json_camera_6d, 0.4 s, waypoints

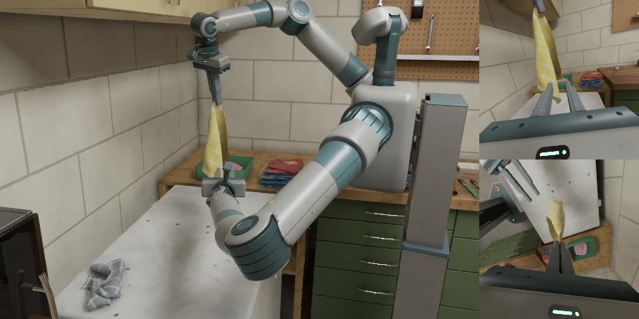R -77 -203 1363, 12 81 57, -75 -31 59, 2. L -48 42 1313, -1 -29 96, 100 0 1, 31. Base. Camera 665, 1 -95 -30
{"right": {"position": [-0.077, -0.203, 1.363], "rotation": [-0.652, 0.496, -0.573, -0.749, -0.305, 0.588], "gripper": 0.002}, "left": {"position": [-0.048, 0.042, 1.313], "rotation": [0.008, -0.957, -0.289, 1.000, 0.005, 0.010], "gripper": 0.031}, "base": [0.000, 0.000, 0.000]}

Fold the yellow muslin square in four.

{"right": {"position": [-0.068, -0.198, 1.361], "rotation": [-0.652, 0.497, -0.573, -0.749, -0.304, 0.589], "gripper": 0.000}, "left": {"position": [-0.018, 0.042, 1.326], "rotation": [0.005, -0.953, -0.303, 0.992, -0.032, 0.120], "gripper": 0.031}, "base": [0.000, 0.000, 0.000]}
